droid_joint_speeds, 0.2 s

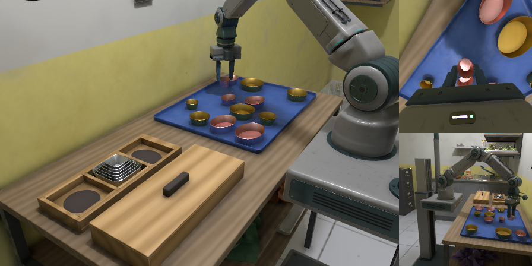R joints 16 48 -14 78 12 55 7, 619 -251 86, 0 0 -100, -64 -77 0, 39. Torso joints 524. Base. Camera -45 866 540, 50 -72 -48, -82 -57 0

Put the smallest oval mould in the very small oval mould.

[-0.29, -0.19, -0.29, 0.46, 0.25, -0.18, 1.11, 0.70, 0.000, 0.000, 0.000, 0.00]
